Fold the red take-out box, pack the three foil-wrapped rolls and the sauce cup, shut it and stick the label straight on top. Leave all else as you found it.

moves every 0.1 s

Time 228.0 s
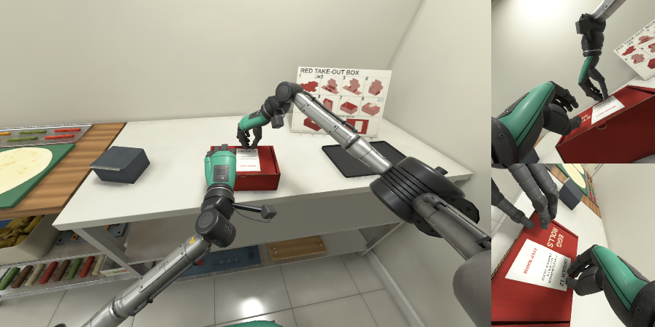C542 R504586372503599512403501522005t515537624i521557626m504557625r488558621l472559610e576557300 L486580343496559580503580441017t515469624i521437625m504436625r488437621l472434609e424599243 E492535

L479507512496502500500
R501504499 L485509513
R501504495 L492510510
R502504490 L498509505
R502504486i501502500 L500506501
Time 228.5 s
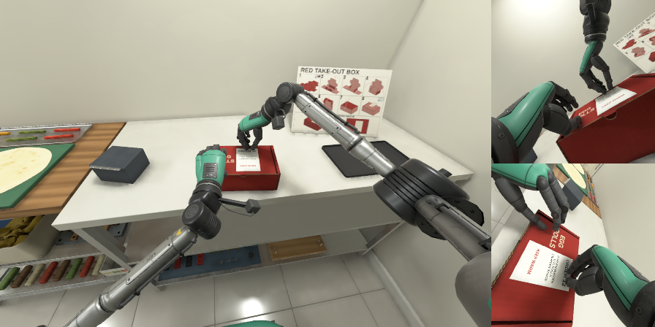C542 R505586370503599512403501523006t515537624i521557626m504557625r488558621l472559610e578558299 L481584348497561579503579439017t515469624i521437625m504436625r488437621l472434609e419597243 E492535

R502504483i501502500
R502504483e513502494 Lt500502501
R502504483
R502503483 Lt500503501
R502503483
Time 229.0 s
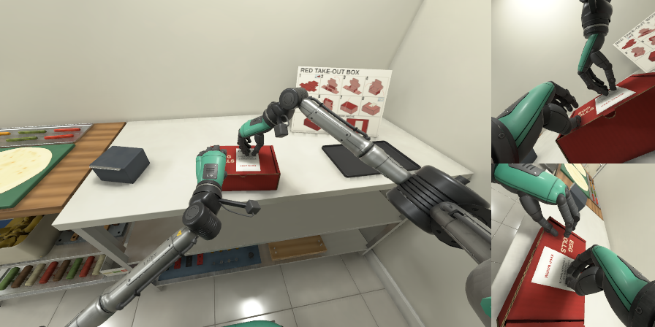C542 R505586362504599512403501523006t515537624i521557625m504557625r488558621l472559610e584559296 L481585347497561579503579439016t515468624i521437625m504436625r488437621l472434609e419597243 E492535

R502504483i501501501 Lt500504501
R501504482
R501503482
R502503483 Lt500505501
R502503483i500501500
